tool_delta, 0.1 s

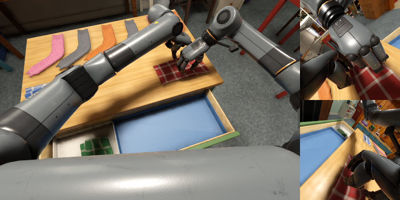R 168 495 409, -1 100 0, -95 -1 -31, 27, tips 17 25 123, 25 68 125, 6 68 124, -13 40 67. L 140 495 489, 0 100 1, -95 0 -31, 26, tips 17 -26 123, 25 -68 125, 6 -68 124, -13 -40 67. Base. Head -3 63. Camera 658, 0 89 45, 100 0 0

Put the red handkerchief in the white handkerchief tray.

R502500506500500500499t500500500i500500500m500500500r500501500 L501500506501500500501t500500500i500500500m500500500r500500499 B500500500
